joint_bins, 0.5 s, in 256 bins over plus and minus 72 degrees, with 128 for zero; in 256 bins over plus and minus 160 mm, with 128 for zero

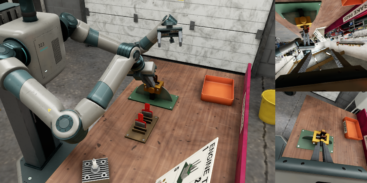R joints 71 23 -52 105 -104 87 -17, 637 20 109, 22 54 -82, 98 -8 20, 11. L joints 50 30 -7 92 108 -79 135, 682 181 253, 21 -97 -8, 97 21 10, 88. Torso joints 627. Base. Camera 862 -877 695, -25 79 -56, 95 31 0

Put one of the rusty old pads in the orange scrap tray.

126 135 131 131 132 128 125 0 138 129 119 126 124 114 110 20 128 128 128 128
